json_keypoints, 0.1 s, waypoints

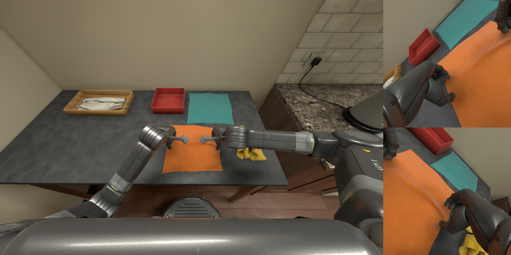R 391 -121 39, -4 0 -100, 99 10 -4, 40, tips 15 19 124, 21 74 125, 4 74 125, -13 74 121, -27 76 109. L 392 99 40, -4 0 -100, -99 11 4, 39, tips 15 -20 124, 22 -74 126, 4 -74 125, -12 -75 122, -28 -77 109. Base. Head 0 53. Camera 67 -1 593, 60 0 -80, 0 -100 0
{"right": {"points": [395.4, -121.4, 158.8, 360.9, -123.9, 40.1, 420.4, -118.1, 37.7], "thumb": [15.2, 19.1, 124.0], "index": [21.2, 74.0, 125.4], "middle": [4.0, 74.0, 125.1], "ring": [-12.7, 74.1, 121.5], "little": [-27.3, 76.3, 109.4]}, "left": {"points": [396.2, 98.9, 160.1, 362.0, 101.9, 41.3, 421.0, 95.5, 39.0], "thumb": [15.1, -19.7, 123.8], "index": [21.5, -74.5, 125.9], "middle": [4.1, -73.7, 125.1], "ring": [-12.5, -74.9, 121.8], "little": [-27.7, -76.7, 109.3]}, "base": [0.0, 0.0, 0.000], "head": [0.000, 0.918]}

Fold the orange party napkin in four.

{"right": {"points": [395.8, -120.7, 159.0, 361.8, -123.3, 40.2, 421.0, -117.5, 38.0], "thumb": [15.4, 19.4, 124.1], "index": [21.2, 73.8, 125.6], "middle": [4.1, 73.6, 125.0], "ring": [-12.7, 74.2, 121.4], "little": [-27.4, 76.5, 109.7]}, "left": {"points": [396.5, 98.9, 159.9, 362.4, 101.9, 41.1, 421.3, 95.5, 38.8], "thumb": [15.3, -19.8, 123.9], "index": [21.0, -74.7, 125.2], "middle": [4.2, -74.7, 125.4], "ring": [-12.5, -75.1, 121.8], "little": [-27.2, -76.1, 109.5]}, "base": [-0.1, -0.3, 0.000]}
